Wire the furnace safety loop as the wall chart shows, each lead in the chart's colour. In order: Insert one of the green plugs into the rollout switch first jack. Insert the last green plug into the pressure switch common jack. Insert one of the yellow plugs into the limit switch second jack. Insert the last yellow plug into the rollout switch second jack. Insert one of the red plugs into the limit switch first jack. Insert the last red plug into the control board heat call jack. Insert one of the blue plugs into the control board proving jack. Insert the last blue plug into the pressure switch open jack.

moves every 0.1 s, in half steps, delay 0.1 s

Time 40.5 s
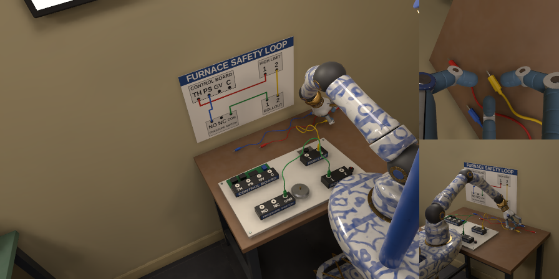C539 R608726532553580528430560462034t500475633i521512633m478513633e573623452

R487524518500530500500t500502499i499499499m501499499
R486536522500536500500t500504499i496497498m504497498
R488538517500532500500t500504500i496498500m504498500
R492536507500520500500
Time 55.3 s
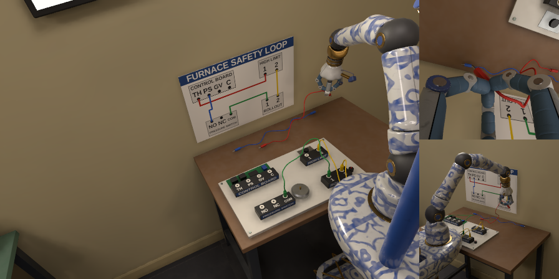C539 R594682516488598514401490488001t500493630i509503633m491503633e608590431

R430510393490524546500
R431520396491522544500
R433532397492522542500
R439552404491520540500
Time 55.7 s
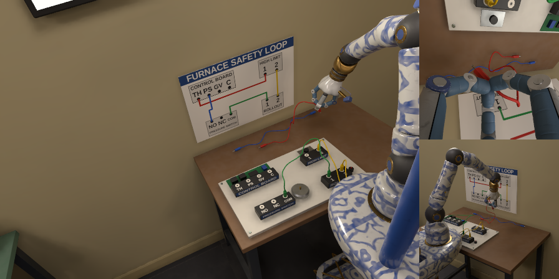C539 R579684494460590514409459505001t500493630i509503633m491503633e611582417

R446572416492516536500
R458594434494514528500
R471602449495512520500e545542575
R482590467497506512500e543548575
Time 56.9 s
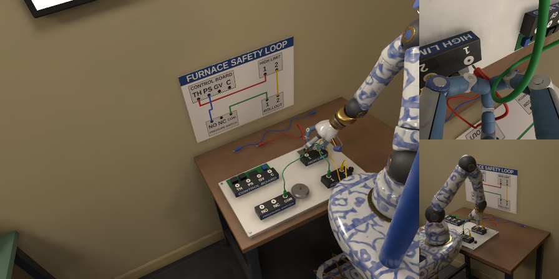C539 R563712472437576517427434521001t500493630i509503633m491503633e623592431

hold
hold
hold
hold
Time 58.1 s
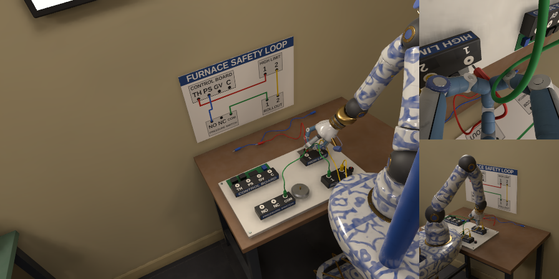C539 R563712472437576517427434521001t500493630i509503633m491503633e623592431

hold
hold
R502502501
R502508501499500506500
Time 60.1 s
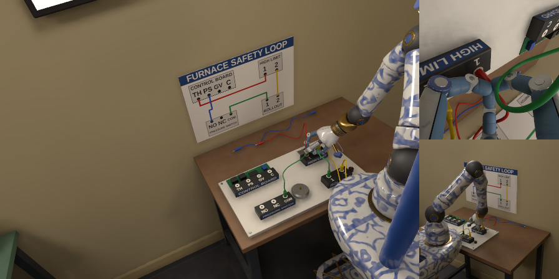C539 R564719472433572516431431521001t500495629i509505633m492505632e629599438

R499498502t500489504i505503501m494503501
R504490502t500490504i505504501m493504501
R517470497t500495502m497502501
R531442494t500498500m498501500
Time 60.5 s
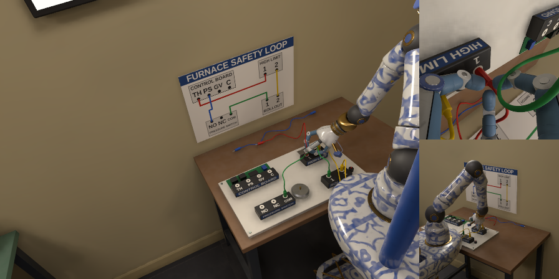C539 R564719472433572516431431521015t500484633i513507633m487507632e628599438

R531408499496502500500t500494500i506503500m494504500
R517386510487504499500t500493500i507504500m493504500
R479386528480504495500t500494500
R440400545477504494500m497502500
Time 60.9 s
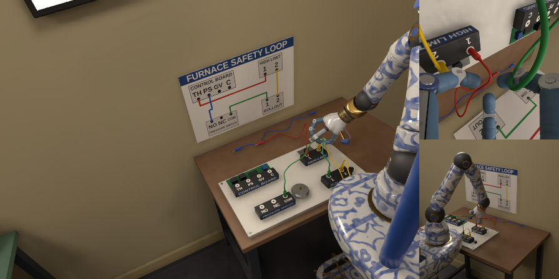C539 R570701472434573515431432525027t500478633i518511633m482511632e621586422

R408428561472506494500
R391458569469508495500
R384482575469508495500
R383500576469510495500
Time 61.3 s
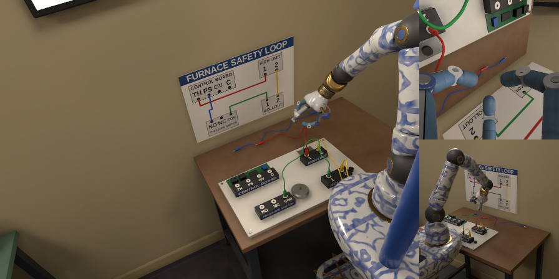C539 R554686483438579503429442540034t500475633i522512633m479512632e610584422

R391526575469510495500
R403556572469510495500
R424590560471508496500
R447614544476508495500
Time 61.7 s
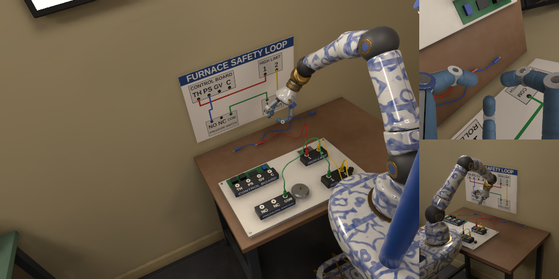C539 R532691499442581488429458556034t500475633i522513633m479512632e597600442

R464626530482508496500
R475628521486506498500
R485608513
R493578506497504501500
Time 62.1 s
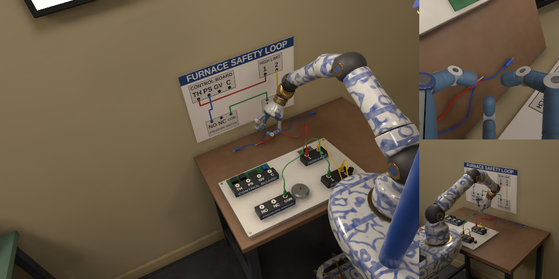C539 R523715506445580478430470564034t500475633i522513633m479512632e588623457

R497542501
R499516502502502501500
hold
hold
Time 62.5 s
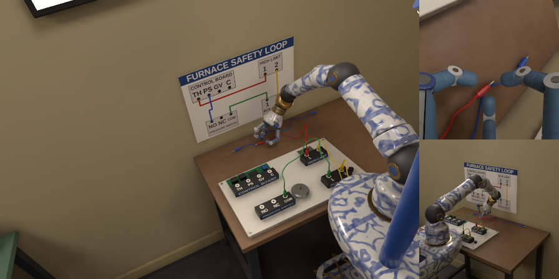C539 R522726506444580477431470566034t500475633i522513633m479512632e587630460

R500504509500510500500t500505500i497498500m502499500
R500512520500522500500t500503499i498499499m501499499
R501520527500534500500t500504498i495497498m504497498
R501524527500538500500t500502500i497498500m503498500
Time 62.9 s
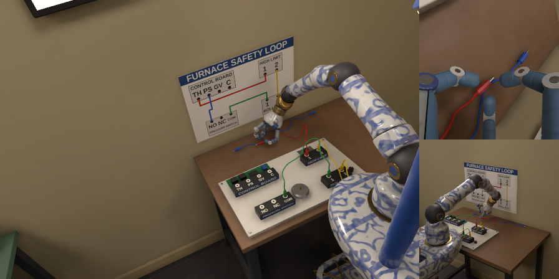C539 R522727509443580482436470571030t500478633i520512633m480512632e588630460

R501530522500532500500t500501499i497498499m502499499
R499534517500520500500t500500501i500500501m500500501
R498532508t500503501i496498501m503498501
R498524504
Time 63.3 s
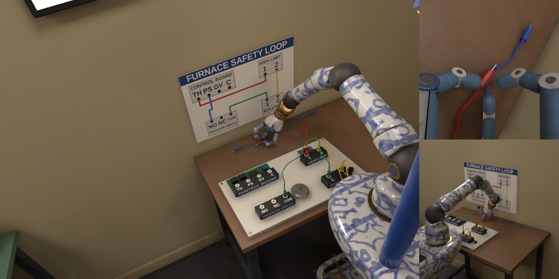C539 R522733514440580494453470583024t500480632i517510632m482510631e588632461

R500512500t500504500i496498500m504498500
R500508500t500504500i495497500m504498500
Rt500504500m504497500
R500508500t500504501i496497500
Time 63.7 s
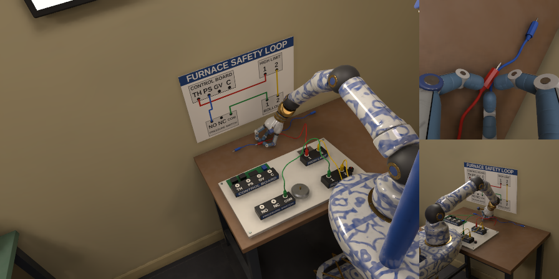C539 R522736514440580495454470583015t500484632i512507633m486509632e588634462

R498510499t500499500i500500499m503497500
Rm504497500
Rm501498500
R500508500t500503499i496498498m502498498
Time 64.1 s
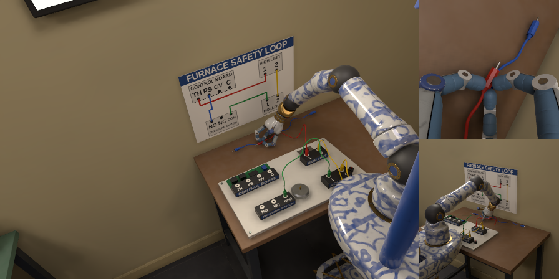C539 R522736514440580495454470583010t500486632i511507632m490507633e588634462

R500502500t500504499i495497497m502497497
R500496500
R499490502
R500486500i497498499m503497497
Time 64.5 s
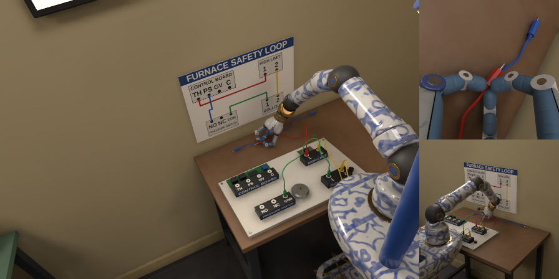C539 R522736514440580495453470583006t500488631i508505630m491506632e588634462

R500480500t500503498i497498499m504497497
R498476499t500504498m504497497
R498470499i498499499m504497497e493478490
R501470498i498499499
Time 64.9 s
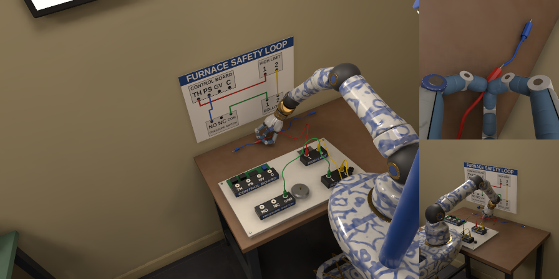C539 R521732514440580495454470583003t500489631i506503629m492506631e588631461

R500482500t500504498m505496497
hold
R500500500i498499499
hold
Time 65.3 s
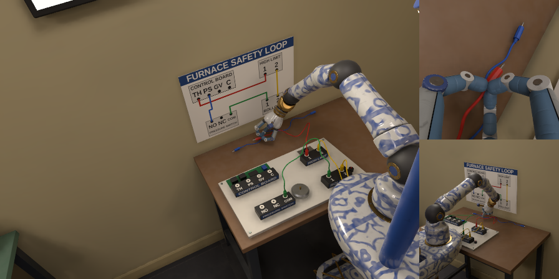C539 R521728514440580495453470583002t500489632i505503629m492506632e588628460

hold
R497472492502498496500t500505497i496498498m506495495
R490442482504496491500t500508495i492496495m510493492
R478418457511492476500t500509494i491495493m512492490
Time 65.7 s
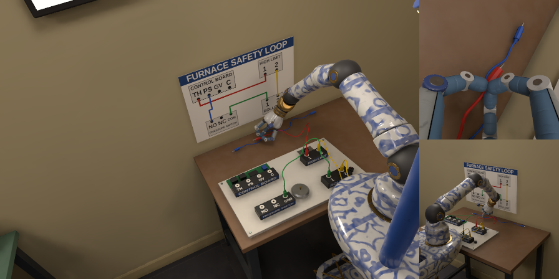C539 R521727514441580495453470583002t500489632i505503629m492506632e587627459

R466416431516488461500t500510494i491495493m512491490
R456430414518484451500t500511493i490494492m513491489
R452448408521482446500t500511492i489494491m514490488
R452468408522482446500t500512492i488493491m515489487
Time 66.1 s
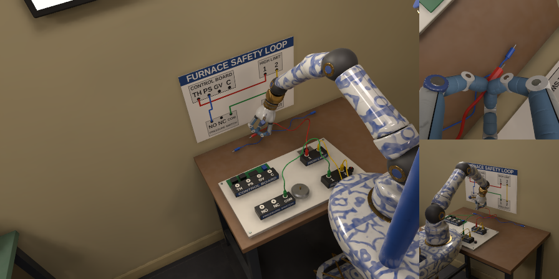C539 R516711501461592500440475576001t500490632i505502629m492507632e575609443

R453478410522484446500t500512491i488493490m516489486
R455486411522484446500t500513490i487493489m516488485
R455492411523484445500
R454494408523482445500
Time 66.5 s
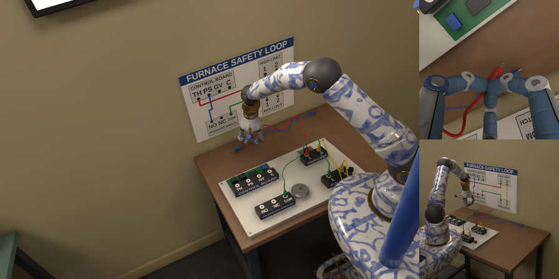C539 R507706483497599512424490565001t500490633i505502630m492507633e556604421

R452496408523482445500
R450500402523482445500
R448506397522484446500
R447512390521484450500
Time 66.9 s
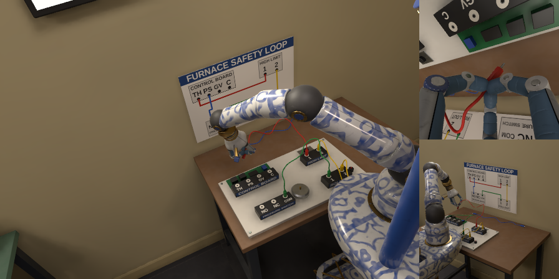C539 R498704465531590530417511554001t500490633i505502630m492507633e539613403

R451520392517486457500
R463532417513492473500
R478542448506496487500
R490532478
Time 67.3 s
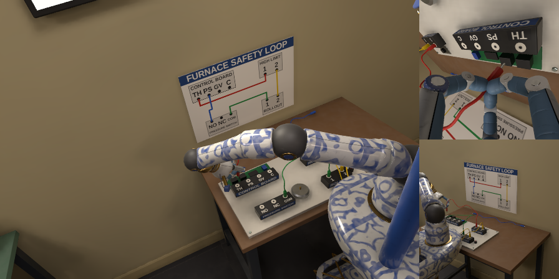C539 R489707445552574544418528549001t500490633i505502630m492506633e527631390

Rt500510493i490495493m513491489
Ri491495493m512491490
hold
hold
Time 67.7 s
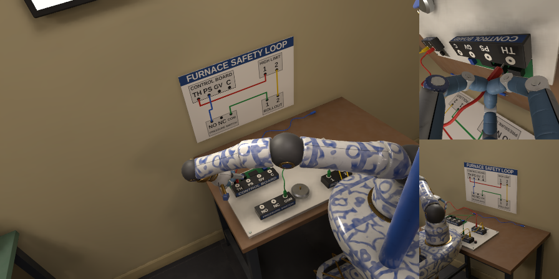C539 R487711442553572545418530549001t500490633i505502630m492507633e526635389

R496510505503500497500
R494518508506500496500
R495518506
R498512504503500499500
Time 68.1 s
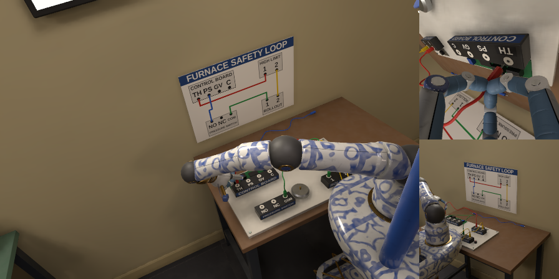C539 R487713443554571546418530549001t500490633i505502630m492507633e525639390

R500508500
R500508500
R500510500
R500514500
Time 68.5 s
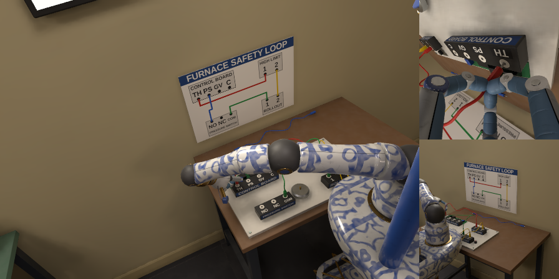C539 R486715443554570547419530550001t500490633i505502630m492507633e524642390

R500518500
R500520500t500512492i489494491m514490488
R500520500t500513491i488493490m516489486
R500522500t500514489i486492488m517488484
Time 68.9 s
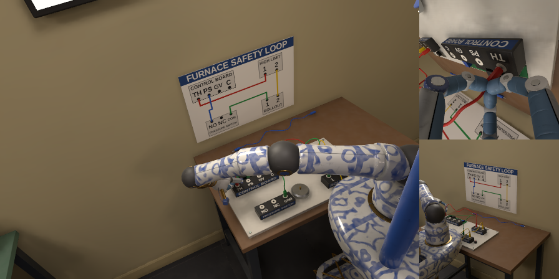C539 R486718443554570547419529550001t500490633i504502630m492506633e524643390

R502518501
hold
Rt500514490
hold
R502514501i487493489
R502510501t500510493i492496493m513491489
R502504501t500501497i502501499m503497496
R502502501t500495499i509506502m495501499
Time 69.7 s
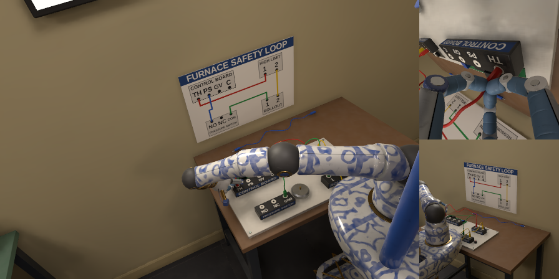C539 R486719443554570547418529550001t500489633i504502630m492506633e524644390

R503500499t500494500i510506503m494502500
R501494498i509506504m493503501
R498488499t500498501
R496464498i501501501m499501501
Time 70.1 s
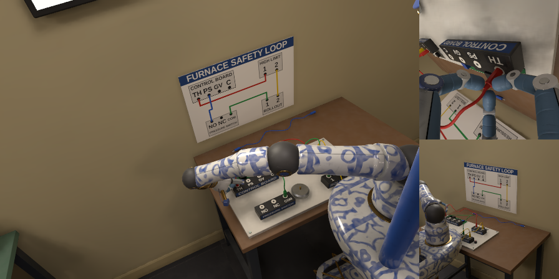C539 R486719443554570547418530550015t500484632i513507632m487508632e524644390

R496436498t500497500i502501500m498501500
R509404509t500492500i507504500m494504500
R527388528498498499500t500492500m493504500e527416495
R551394552495494497500m495503500
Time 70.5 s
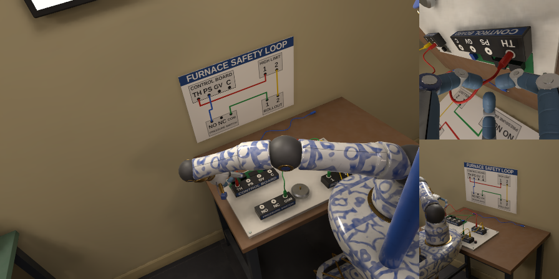C539 R486706444554570547418529550023t500480633i516510633m483510633e526636390

R571414570492488494500
R586438586489486491500
R592456591487484490500
R597472595486480492500
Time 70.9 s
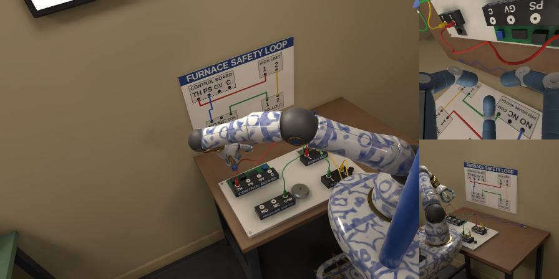C539 R500688457553571547416535542034t500475633i521512633m479513633e535616392

R597480595486478492500
R596486597485478489500
R597490600483476488500
R598494598483476490500
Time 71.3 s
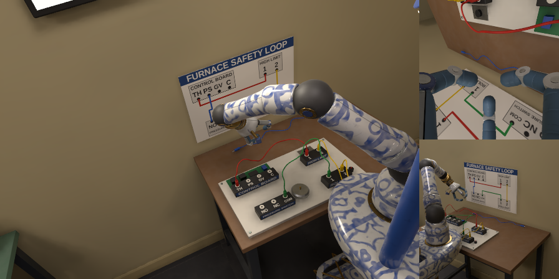C539 R520683477551573547414545524034t500475633i521512633m478513633e546604400

R599496596483474490500
R598498598482474487500
R595500599482474487500
R597502600481474489500e535498553
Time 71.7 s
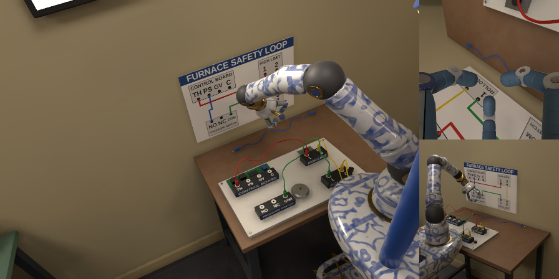C539 R541682497549575545416554502034t500475633i521512633m478513633e555599411

R598502598483474490500e536502556
R597506595483474488500
R598512598483474488500
R596520597483476490500
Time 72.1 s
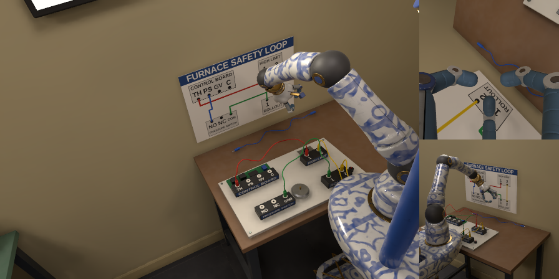C539 R562683518547577544422559479034t500475633i521512633m478513633e563599424

R593528595484476491500
R590544592486478492500
R585560588488480492500
R572580577490482493500
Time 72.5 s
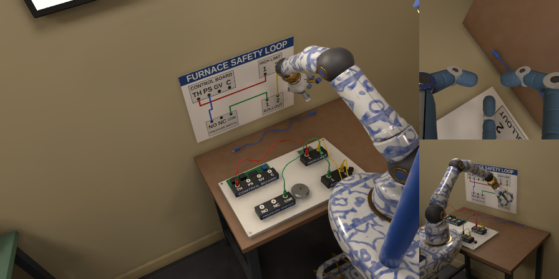C539 R582690537546579541432561459034t500475633i521512633m478513633e572607439

R562600566492484494500
R545616550494490495500
R532620535497494497500
R519604522
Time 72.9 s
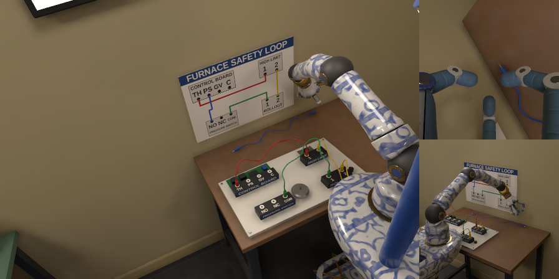C539 R596709551545580539439560448034t500475633i521512633m478513633e578623454

R508578510502498501500
R499542502
R498514499
hold
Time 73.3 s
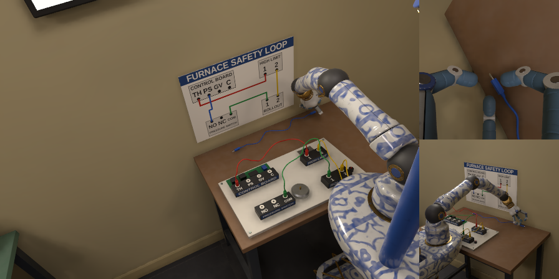C539 R598726554545580540441560446034t500475633i521512633m478513633e579634459

hold
hold
hold
R486512507500504500500t500505500i496498500m504497500
R474526512500506500500t500503499i497498498m503498498
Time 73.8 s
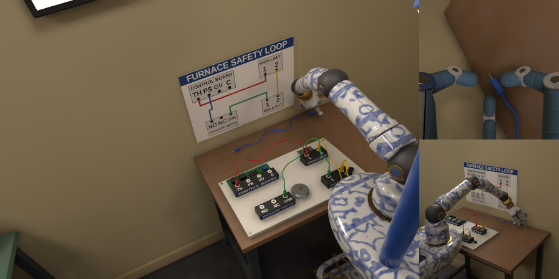C539 R598726554545580540441560447034t500475633i521512633m478513633e579634459

R473540512500506500500t500502500i498499500m501499500
R481542507500506500500i499499500m501500500
R489536504t500502499i496498498m504498499
R497526501t500504500i496498500m504498500
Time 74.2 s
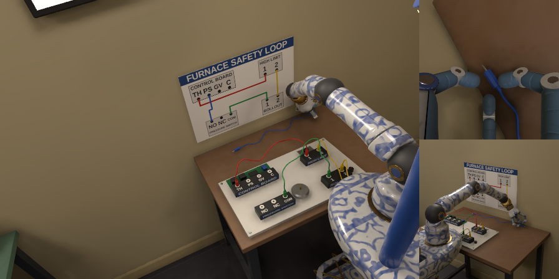C539 R594733556547580538438560449028t500478632i519511633m481511632e577645461

R500514500i496498501
Rt500504501m503499501
R502510501t500504501i496499501m504499501
Rt500504500i495499500m504499501
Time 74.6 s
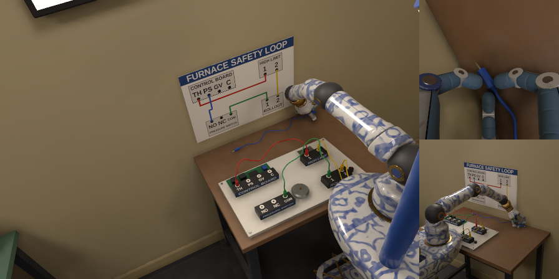C539 R593736556547580538438560449018t500482632i515507632m485508632e577648462

R502510501t500504500m504499501
Rt500500499i495500500m505499500
R502510501t500499500i499502500m505499500
Rm505498500
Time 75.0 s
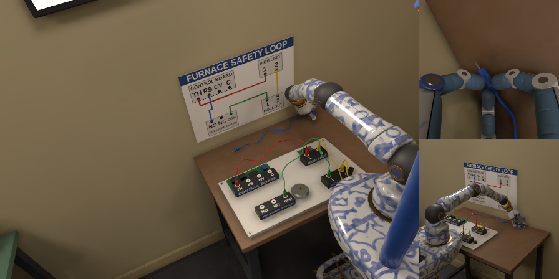C539 R593736556547580538438560449011t500485633i512505633m489505633e577648462

R504504502t500503499i496501498m503500498
R504498502t500506497i492499496m506498495
R503492499t500506496i491498495m507498494
R501486498t500503498i494498497m505498496
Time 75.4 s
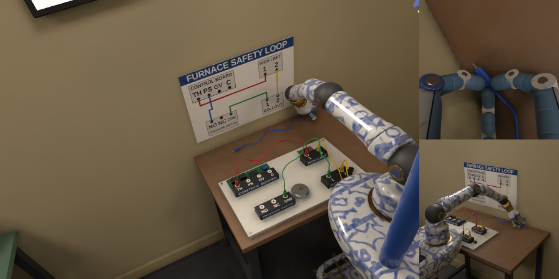C539 R593736556547580538438560449007t500487631i511505631m491504632e577648462

R501478498t500502500i494497497m506498496
R502476496
R502472496
R502470496t500502500i494497496
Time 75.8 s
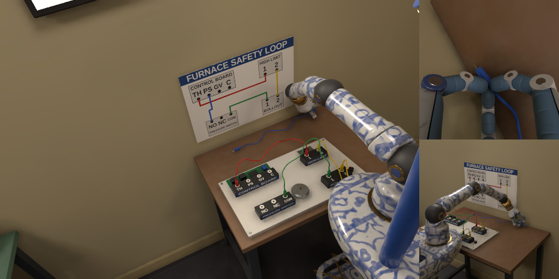C539 R593732556547580538438560449004t500490630i509504632m491503632e577644461

R501480498i493498496m507498496
hold
Rt500501500i493498496
Ri492497496m508498496
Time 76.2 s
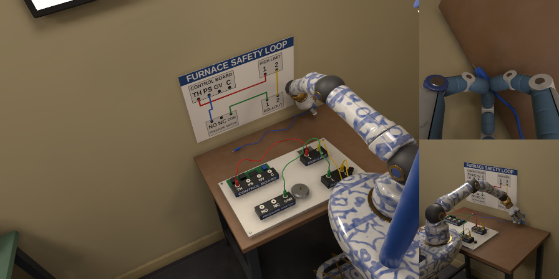C539 R593728555547580538438560449003t500491630i509504632m491503632e577640460

R499496497t500503499i491496494m510497494
R495472487499500502500t500506497i487494490m514494490
R488444473498500504500t500507496i486494489m515494488
R466424449491500509500t500507496i485493488
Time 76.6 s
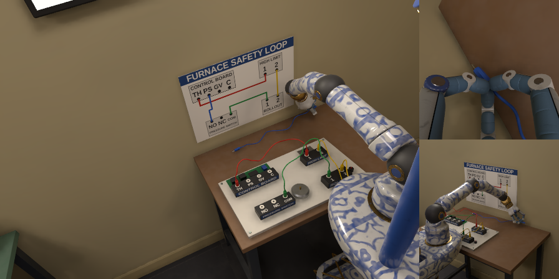C539 R593726554546580538438560449001t500492630i509503632m492503633e577638459

R443424428484498515500t500507496i484493488m516493487
R426436411480496519500t500508495i483493487m517492486
R417452403476496524500i483492486m518492485e505424456
R411468402471496529500t500509494i482492485m519492484
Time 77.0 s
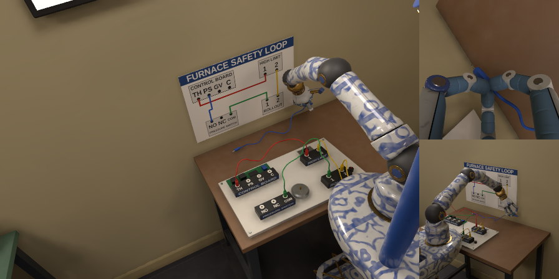C539 R582712541538587532434550444001t500493630i509503633m491503633e577619451

R406478404468496531500t500510494i481491484
R405484406468496531500
R404488407465496532500m519491483
R400490410464496534500t500510493m520490483
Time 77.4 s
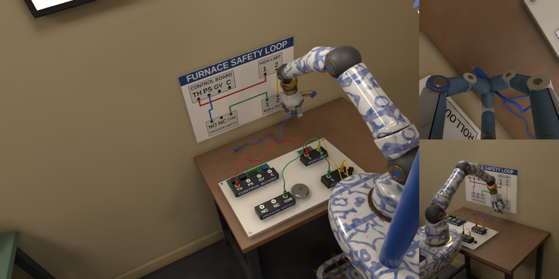C539 R563707520518597514428523435001t500493630i509503633m491503633e580608445

R401492413464496536500
R397494413465494539500
R397496417465494537500i480490483
R394498420466496535500
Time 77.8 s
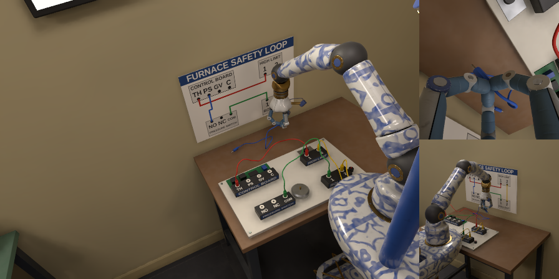C539 R541705501493599491429489431001t500493631i509503634m492503634e583606445

R392500419466496535500
R393502418467496533500t500511492m520490482
R395502417470496532500
R399506409472496531500e486528516
